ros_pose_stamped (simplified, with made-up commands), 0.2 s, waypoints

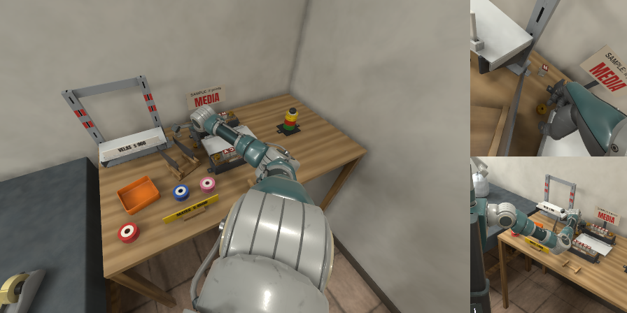R 450 -650 841, 1 1 -100, 72 -70 -1, 23, tips 15 20 124, 15 73 125, 7 44 74, -10 40 66, -22 39 60. Base. Head -72 47. Camera 77 -82 1445, 22 -65 -73, -95 -32 0
pose: {position: {x: 0.4504, y: -0.6496, z: 0.8411}, orientation: {x: -0.921, y: -0.390, z: -0.005, w: 0.006}}
gripper: {position: 0.0232}
thumb: {thumb_x: 0.0151, thumb_y: 0.0204, thumb_z: 0.1244}
index: {index_x: 0.0151, index_y: 0.0735, index_z: 0.1252}
middle: {middle_x: 0.0065, middle_y: 0.0437, middle_z: 0.0741}
ring: {ring_x: -0.0099, ring_y: 0.0399, ring_z: 0.0658}
little: {little_x: -0.0215, little_y: 0.0389, little_z: 0.0599}
base: {forward: 0.0000, left: 0.0000, turn_left: 0.000}
head: {pan: -1.249, tilt: 0.813}

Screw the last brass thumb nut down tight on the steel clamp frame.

pose: {position: {x: 0.4524, y: -0.6504, z: 0.8396}, orientation: {x: -0.921, y: -0.390, z: -0.006, w: 0.005}}
gripper: {position: 0.0230}
thumb: {thumb_x: 0.0145, thumb_y: 0.0208, thumb_z: 0.1247}
index: {index_x: 0.0150, index_y: 0.0726, index_z: 0.1251}
middle: {middle_x: 0.0065, middle_y: 0.0432, middle_z: 0.0734}
ring: {ring_x: -0.0099, ring_y: 0.0400, ring_z: 0.0658}
little: {little_x: -0.0213, little_y: 0.0388, little_z: 0.0599}
head: {pan: -1.247, tilt: 0.813}
